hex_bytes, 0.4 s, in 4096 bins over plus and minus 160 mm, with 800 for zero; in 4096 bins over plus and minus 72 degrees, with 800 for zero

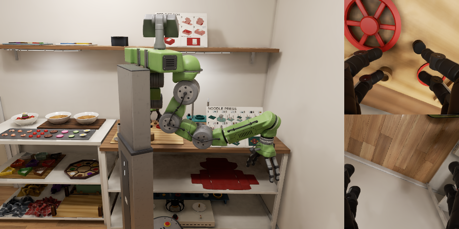R 437 596 1006, 0 100 0, -44 0 90, 126, tips 18 -74 147, 18 74 147, -18 74 147, -18 -74 147. L -148 676 1963, 0 100 0, -89 0 -45, 53, tips 19 34 147, 18 -35 147, -18 -35 146, -18 34 146. Base. Camera 1522, 0 30 95, 100 -1 0

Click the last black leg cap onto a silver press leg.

7F77FA8067FD8048000008008008008008008008008008008008008008017EF803800800800928800800800800800800800800800800800800BF06618E8
